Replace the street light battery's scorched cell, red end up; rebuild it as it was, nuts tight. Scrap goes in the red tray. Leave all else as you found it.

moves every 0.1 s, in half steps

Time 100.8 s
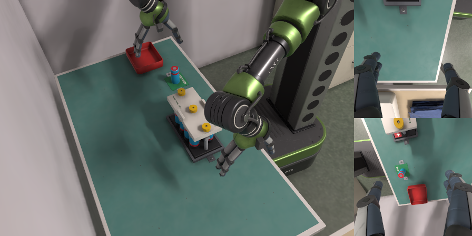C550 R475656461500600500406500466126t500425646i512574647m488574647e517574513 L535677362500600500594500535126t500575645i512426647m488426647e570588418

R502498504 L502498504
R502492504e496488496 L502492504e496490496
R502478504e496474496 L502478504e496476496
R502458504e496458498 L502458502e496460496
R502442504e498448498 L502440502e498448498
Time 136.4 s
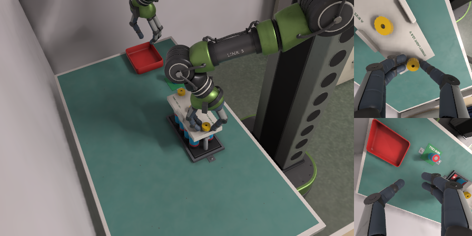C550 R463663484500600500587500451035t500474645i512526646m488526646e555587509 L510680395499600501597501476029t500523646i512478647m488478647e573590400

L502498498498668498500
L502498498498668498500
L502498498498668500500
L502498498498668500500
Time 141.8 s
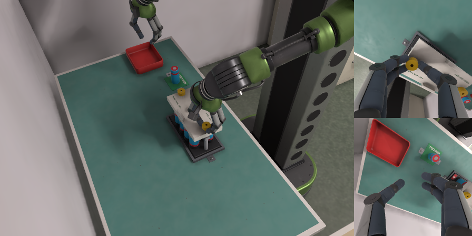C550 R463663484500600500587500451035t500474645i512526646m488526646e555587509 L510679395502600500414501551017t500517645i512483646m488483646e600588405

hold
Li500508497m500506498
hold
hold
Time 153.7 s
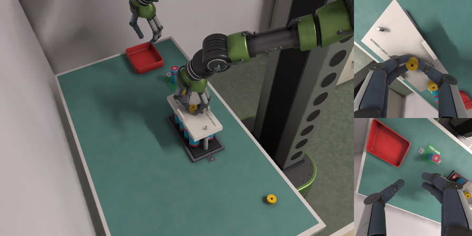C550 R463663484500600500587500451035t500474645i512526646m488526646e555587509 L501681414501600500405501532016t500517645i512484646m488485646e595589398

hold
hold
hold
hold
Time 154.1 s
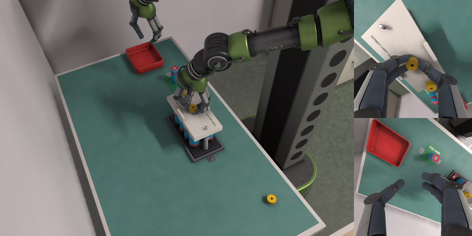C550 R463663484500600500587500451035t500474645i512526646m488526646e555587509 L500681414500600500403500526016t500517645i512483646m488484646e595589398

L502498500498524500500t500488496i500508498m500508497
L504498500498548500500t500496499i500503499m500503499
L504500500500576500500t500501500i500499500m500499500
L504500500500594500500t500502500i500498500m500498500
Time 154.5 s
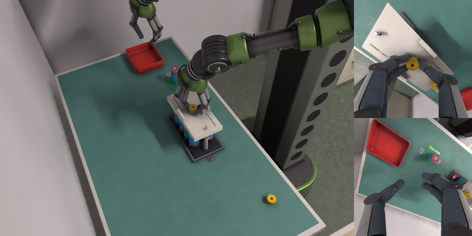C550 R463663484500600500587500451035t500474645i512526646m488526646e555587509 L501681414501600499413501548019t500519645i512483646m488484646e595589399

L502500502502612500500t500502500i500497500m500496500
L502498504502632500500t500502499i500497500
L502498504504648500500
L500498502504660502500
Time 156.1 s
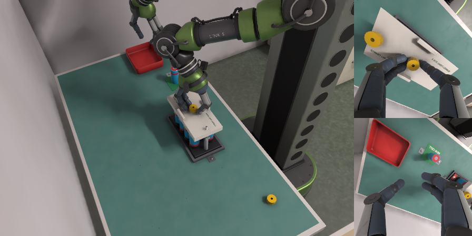C550 R463663484500600500587500451035t500474645i512526646m488526646e555587509 L501681414499600501576502436027t500523645i512478646m488478646e563588405

L502498498498666498500
L502498498498666500500
L502498498498666500500
L502498498498666500500
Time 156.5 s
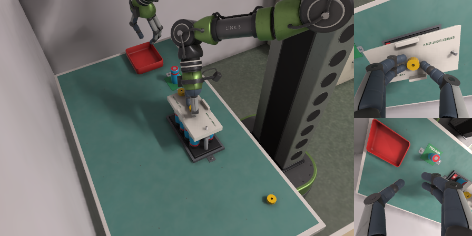C550 R463663484500600500587500451035t500474645i512526646m488526646e555587509 L501681414500600501499501400027t500523645i512478646m488478646e573590403

L500498498498666502500i500499500
L500498500498664502500
L502498500500658502500
L502498500500644502500
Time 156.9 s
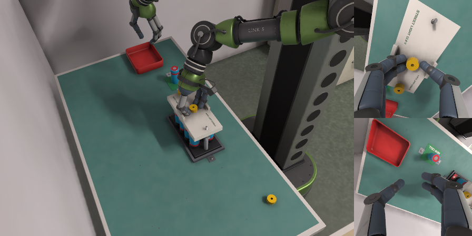C550 R463663484500600500587500451035t500474645i512526646m488526646e555587509 L501681414502600500423502437028t500523645i512478646m488478646e586590398

L500498500500616504500
L498498500500574506500
hold
hold
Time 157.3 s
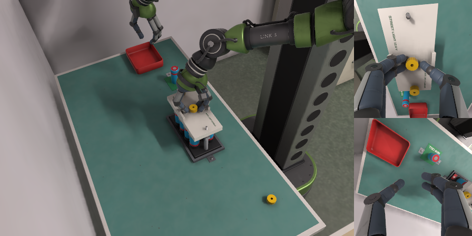C550 R463663484500600500587500451035t500474645i512526646m488526646e555587509 L501680414500600500404500472028t500523645i512478646m488478646e593589397

hold
hold
hold
Lt500495500i500504500m500504500
L502500500500496498500
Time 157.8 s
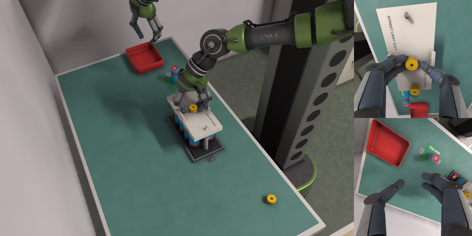C550 R463663484500600500587500451035t500474645i512526646m488526646e555587509 L500680414499600500404499473024t500521645i512479646m488480646e593589397

L502500500500492498500t500495500i500504500m500504500
L500500500500482500500t500496500i500504500m500504500
L502498500500464500500t500501500i500504500m500504500
L502498500500438500500t500497499i500501500m500502500
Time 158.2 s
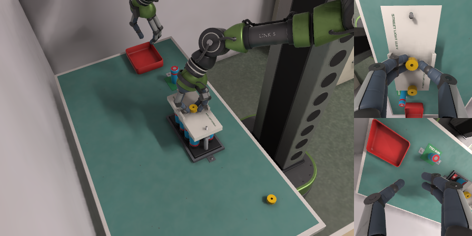C550 R463663484500600500587500451035t500474645i512526646m488526646e555587509 L501680414500600500406500466019t500518646i512482647m488482647e592589397

L502500500500404500500t500493497i500504498m500504498
L502500500500372500500t500491497m500504498
L502500500500350500500t500491497
L504498500498340500500t500490497i500504499m500504499
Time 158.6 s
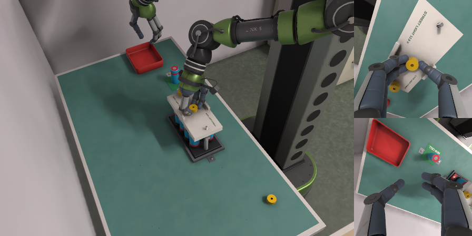C550 R463663484500600500587500451035t500474645i512526646m488526646e555587509 L501681413500600501449501414018t500518645i512483646m488483646e585590399

L504498500498336500500t500490496i500505498m500505498
L504498502498334498500t500489496i500506498m500506498
L504498502498334498500
L504496502498334498500t500490496
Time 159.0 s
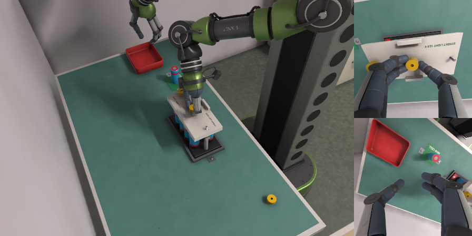C550 R463663484500600500587500451035t500474645i512526646m488526646e555587509 L501681413499600501534501406017t500517645i512483646m488484646e572589403

L504496504500334498500
L504496504500334498500
L502496504502334498500
L502496504502334498500
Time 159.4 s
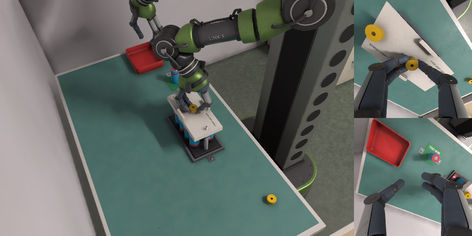C550 R463663484500600500587500451035t500474645i512526646m488526646e555587509 L501681413498600500590501456017t500517645i512483646m488484646e563588404

L500496504502334498500
L500498504502332498500
L500498504502332498500
L498498504504332500500
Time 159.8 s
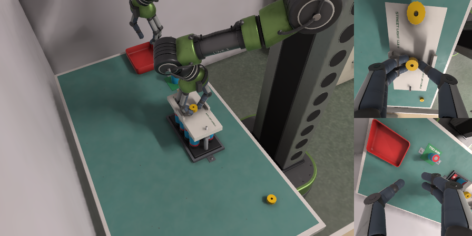C550 R463663484500600500587500451035t500474645i512526646m488526646e555587509 L502681414500600499586501551017t500517645i512483646m488484646e564588401

L498496504504332500500
L498496504502334500500
L498496502502334500500
L498498502502334502500
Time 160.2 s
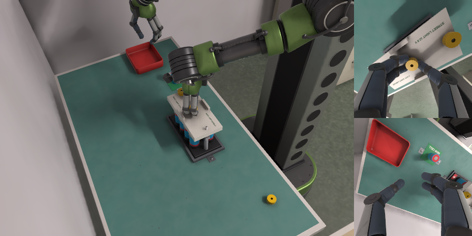C550 R463663484500600500587500451035t500474645i512526646m488526646e555587509 L501681414501600499525501597017t500517645i512483646m488483646e575590400

L498498500502334502500
L498498500502338502500
L500498500502352502500
L500498500502372502500
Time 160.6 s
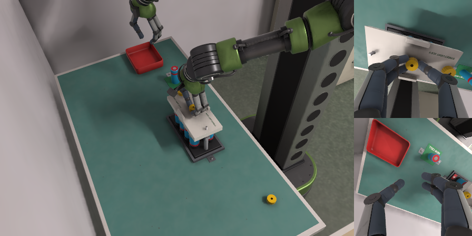C550 R463663484500600500587500451035t500474645i512526646m488526646e555587509 L501681414501600499436501577017t500517645i512483646m488483646e589590400

L500496500502412504500
hold
hold
hold
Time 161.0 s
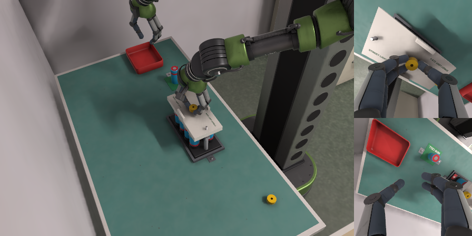C550 R463663484500600500587500451035t500474645i512526646m488526646e555587509 L501680414500600501416500555017t500517644i512483646m488483646e594589399

hold
hold
L502498500498524500500t500493498i500505499m500505499
L502498500498552500500t500498499i500502499m500502499
L502498500500594500500t500501500i500499500m500499500
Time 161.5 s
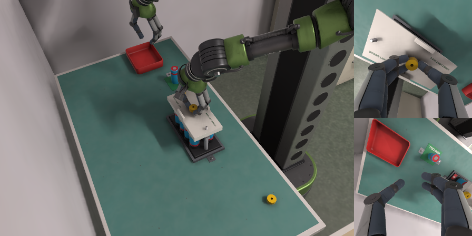C550 R463663484500600500587500451035t500474645i512526646m488526646e555587509 L501680414500600500422500562018t500518645i512482646m488483646e593589399

L502498502500626500500t500502500i500498500m500498500
L502498502502650500500t500502500i500497500m500497500
L502498502502662500500i500498500
L502498502504666500500m500498500
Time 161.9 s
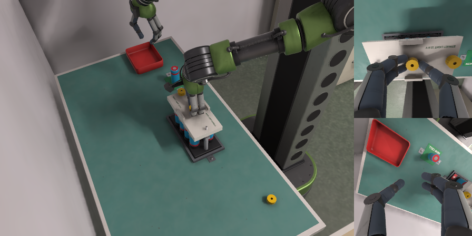C550 R463663484500600500587500451035t500474645i512526646m488526646e555587509 L501681414500600499481501598023t500520645i512480646m488481646e583590400

L504498502502668498500t500501500
L504498500502668498500t500502500i500499500m500498500
L504498500500668496500
L504498500500668496500i500498500
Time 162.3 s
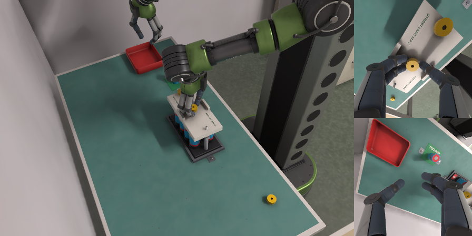C550 R463663484500600500587500451035t500474645i512526646m488526646e555587509 L501681414498600500556501583025t500522645i512479646m488479646e569589400

L504496500500668496500t500501500
L504496500500668498500
L504496498500668498500
L504498498498668498500
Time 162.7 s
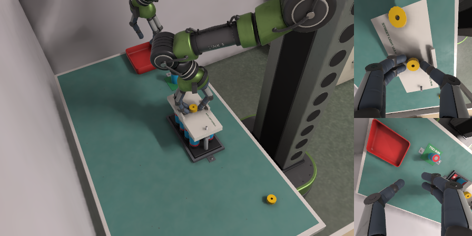C550 R463663484500600500587500451035t500474645i512526646m488526646e555587509 L501680414499600501600501497028t500523645i512478646m488478646e562588403

L502498498498668498500
L502498498498668498500
L502498498498668500500
L502498498498668500500
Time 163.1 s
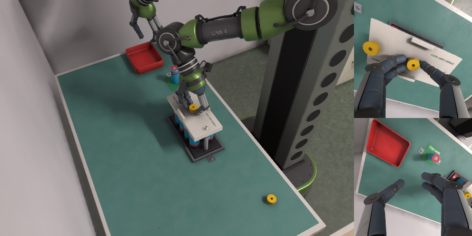C550 R463663484500600500587500451035t500474645i512526646m488526646e555587509 L501680414499600501560501420028t500523645i512478646m488478646e566589405

L502498498498668500500
L502498498498670500500
L502498498498670500500
L502498500498670502500
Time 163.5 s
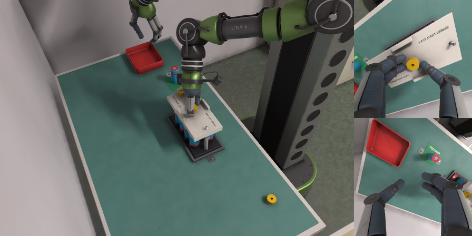C550 R463663484500600500587500451035t500474645i512526646m488526646e555587509 L501680414501600501474501403028t500523645i512478646m488478646e578590401

L502498500500666502500
L500498500500652504500
L500498500500630504500
L498498500500588506500
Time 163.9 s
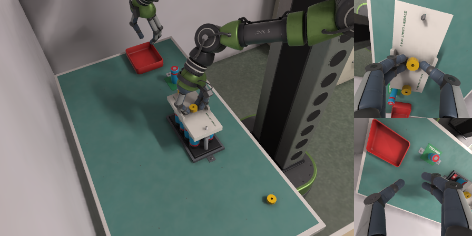C550 R463663484500600500587500451035t500474645i512526646m488526646e555587509 L501680414502600500415502447028t500523645i512478646m488478646e590590397

L498498500
hold
hold
hold
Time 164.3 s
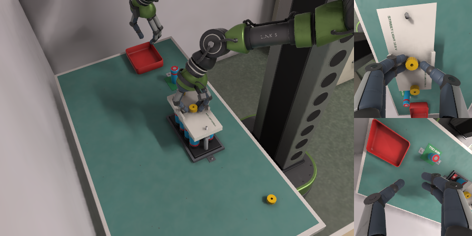C550 R463663484500600500587500451035t500474645i512526646m488526646e555587509 L500680414500600500404500474028t500523645i512478646m488478646e593589397

hold
Lt500497501i500503501m500503501
L502500500500496500500t500496501i500504501m500504501
L502500500500490500500t500496500m500504500
L502500500500482500500t500495500i500506500m500505500
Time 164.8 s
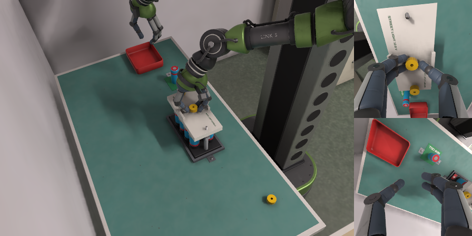C550 R463663484500600500587500451035t500474645i512526646m488526646e555587509 L500680414500600500404500473023t500520646i512480647m488481647e593589397

L502498500500464500500t500497499i500502499m500502499
L502498500500440498500t500494498i500504498m500505498
L502498500500404498500t500491496i500506497m500507497
L502498500500372500500t500493497i500505498m500505498
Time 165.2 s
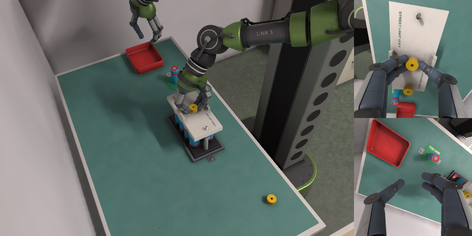C550 R463663484500600500587500451035t500474645i512526646m488526646e555587509 L501680414501600501415501448018t500518645i512483646m488483646e590590397

L502498500500350500500t500492497
L504498500498340500500t500491497i500505499m500505499
L504496500498336500500t500490496i500506498m500506498
L504496502498334498500
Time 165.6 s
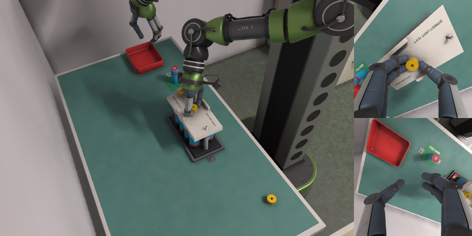C550 R463663484500600500587500451035t500474645i512526646m488526646e555587509 L501681413500600502479501402017t500518645i512483646m488484646e578590401

L504496502498334498500
L504496502498334496500
L502496504498334496500
L502496504500334496500
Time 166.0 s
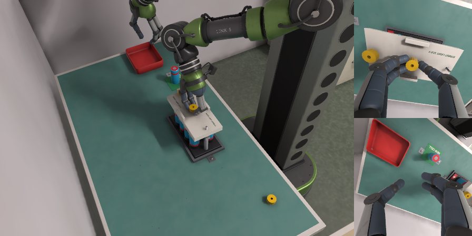C550 R463663484500600500587500451035t500474645i512526646m488526646e555587509 L501681413499600501563501422017t500518645i512483646m488484646e566589405

L502496504500334498500
L502496504500334498500
L502496504502334498500
L500496504502332498500
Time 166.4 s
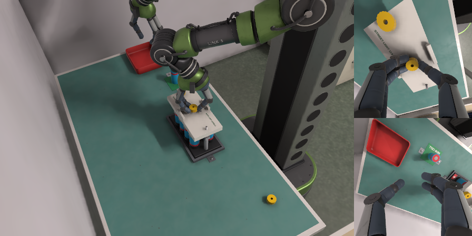C550 R463663484500600500587500451035t500474645i512526646m488526646e555587509 L501680414499600499600501498017t500518645i512484646m488484646e562588403

L500496504502332498500
L500496504502332500500
L500496504502334500500
L500498502502334500500
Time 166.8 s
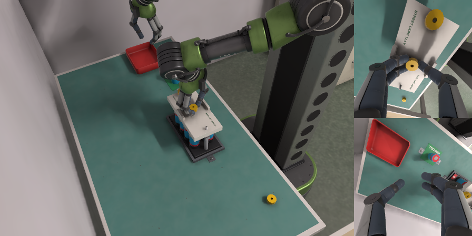C550 R463663484500600500587500451035t500474645i512526646m488526646e555587509 L501680414500600499564501577017t500518645i512484646m488484646e569589400

L500498502502334500500
L500498502502334500500
L500496502502334500500
L500496500502338502500
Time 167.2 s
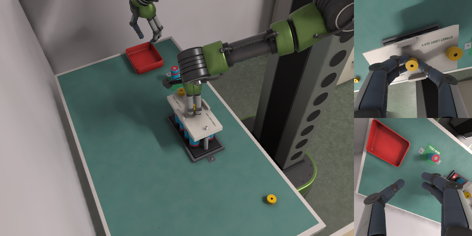C550 R463663484500600500587500451035t500474645i512526646m488526646e555587509 L501680414501600499481501598017t500517644i512483646m488483646e583590400

L500496500502352502500t500494498i500503499m500504499
L500496500502372504500t500493498i500504499m500505499
L500496502502414504500t500492497i500505498m500506498
L500498502500452504500t500490497i500507498m500507498
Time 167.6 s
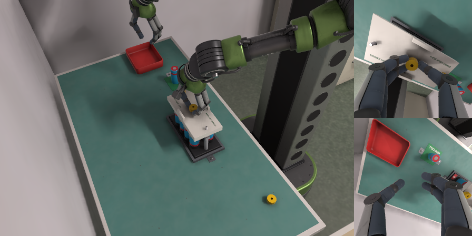C550 R463663484500600500587500451035t500474645i512526646m488526646e555587509 L501680414501600500421500561018t500517645i512483646m488483646e593589400

hold
Lt500491497
Lt500493498i500507498
Lt500495498i500505498m500505498
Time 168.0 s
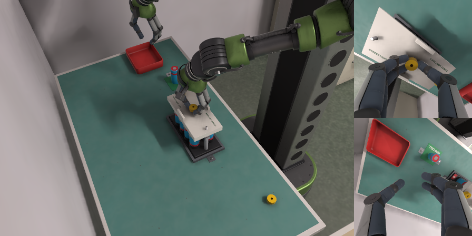C550 R463663484500600500587500451035t500474645i512526646m488526646e555587509 L500680414500600500416500554017t500517645i512482646m488483646e594589399

L502498502500504500500t500496499i500504499m500504499
L502498502500524500500t500498500i500501500m500501500
L502498500500552500500t500501500i500499500m500499500
L504500500500592500500t500502500i500498500m500498500
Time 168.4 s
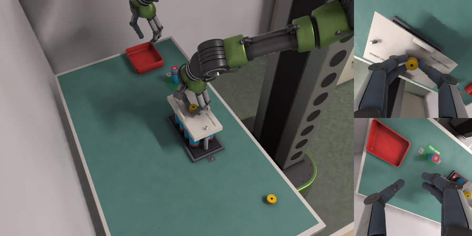C550 R463663484500600500587500451035t500474645i512526646m488526646e555587509 L501680414500600500425500566020t500519645i512481647m488482647e593589399

L504500502500626500500t500503500i500497500m500496500
L502498502502650500500
L500498502502662500500t500501499
L500496502502666500500t500501500
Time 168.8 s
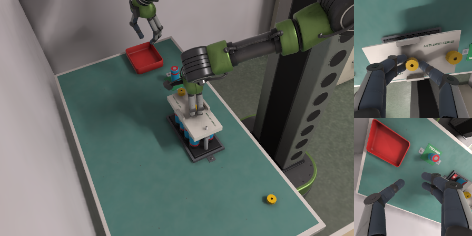C550 R463663484500600500587500451035t500474645i512526646m488526646e555587509 L501680414500600499492501600025t500521645i512479647m488479647e583590400

L502498500502668498500t500502500
L504498500502668498500
L504498500502668498500i500499500m500499500
L506496500500668498500
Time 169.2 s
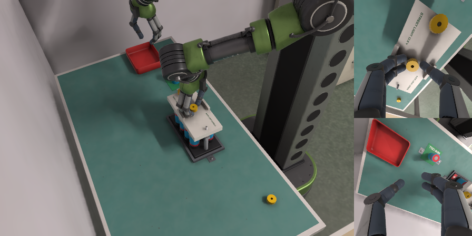C550 R463663484500600500587500451035t500474645i512526646m488526646e555587509 L501680414498600500565501576027t500523645i512478647m488478647e569589400

L504496498500668498500t500501500
L504496498498668498500
L504498498498668498500
L504498500498668498500
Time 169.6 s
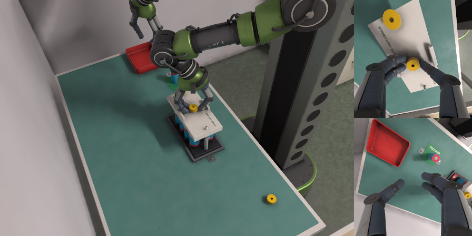C550 R463663484500600500587500451035t500474645i512526646m488526646e555587509 L501680414498600501600502497029t500523645i512478647m488478647e562588403

L502498500498668498500
L502498498498668498500
L502498498498668498500
L502498498498668500500
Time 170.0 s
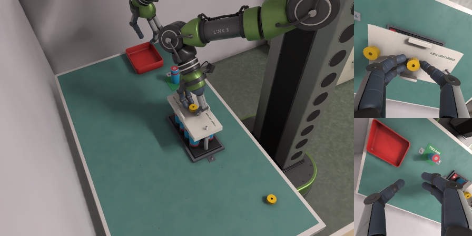C550 R463663484500600500587500451035t500474645i512526646m488526646e555587509 L501680414500600501551501414029t500523645i512478647m488478647e566589405

L502498498498668500500
L502498498498668502500
L502498498498668502500
L500498500498670502500
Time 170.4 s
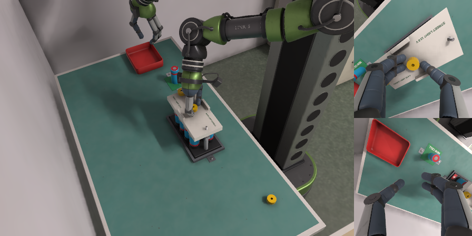C550 R463663484500600500587500451035t500474645i512526646m488526646e555587509 L501680414501600501464501407029t500523645i512478647m488478647e579590401

L500498500498666502500
L500498500500652502500
L500498500500630504500
L498498500500588504500
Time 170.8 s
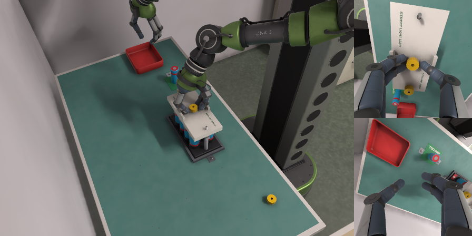C550 R463663484500600500587500451035t500474645i512526646m488526646e555587509 L501680414502600500408502460029t500523645i512478647m488478647e590590397

L498498500500550504500
hold
L500498500502506502500
hold
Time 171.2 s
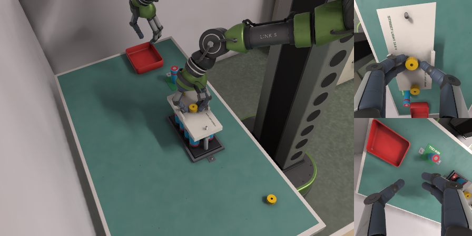C550 R463663484500600500587500451035t500474645i512526646m488526646e555587509 L500680414500600500403500474029t500523645i512478647m488478647e593589397

hold
L502500500500498500500t500496500i500505500m500504500
L504500500500496500500i500506500m500505500
L502500500500490500500t500496500m500505500
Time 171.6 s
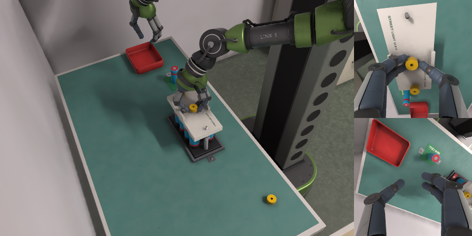C550 R463663484500600500587500451035t500474645i512526646m488526646e555587509 L500680414500600500404500473022t500520645i512481647m488481647e593589397

L502500500500482500500t500496500i500505500m500505500
L502500500500464500500t500498500i500501499m500501500
L502500500500440500500t500497499i500504498m500503499
L502500500500404500500t500494498i500506498m500505498
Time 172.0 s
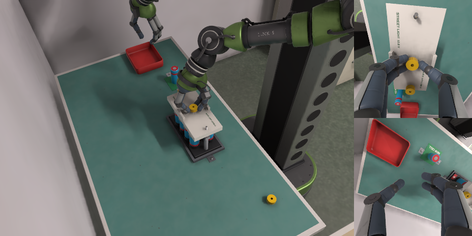C550 R463663484500600500587500451035t500474645i512526646m488526646e555587509 L501680414500600500409500459019t500519645i512483647m488483647e592589397

L502498500500372500500t500491496i500508497m500507497
L502498498498350500500
L502498498498338500500t500490496
L502496500498334500500i500507498
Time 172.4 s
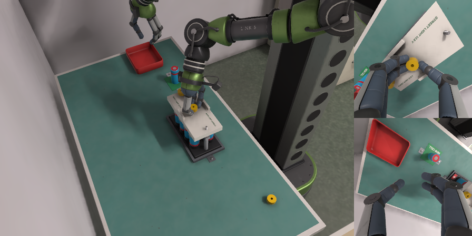C550 R463663484500600500587500451035t500474645i512526646m488526646e555587509 L501680413500600501469501405017t500518645i512484646m488484646e582590400

L504496500498334498500
L504496502498334498500
L504496502498334496500
L504496502500334496500
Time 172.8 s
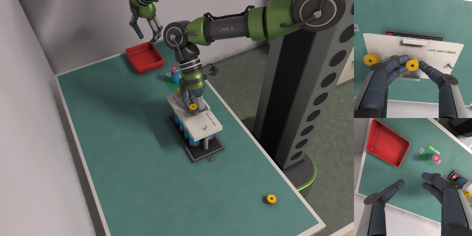C550 R463663484500600500587500451035t500474645i512526646m488526646e555587509 L501680413499600501554501416017t500518645i512484646m488484646e569589404

L504496504500334496500
L502496504500334498500
L502496504500334498500
L502498504500334498500
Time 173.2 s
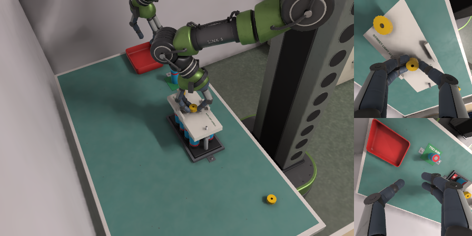C550 R463663484500600500587500451035t500474645i512526646m488526646e555587509 L501680414499600500599501488017t500518645i512484646m488484646e562588404

L502496504502334498500
L500496504502334498500
L500498504502334498500
L500498504502334500500
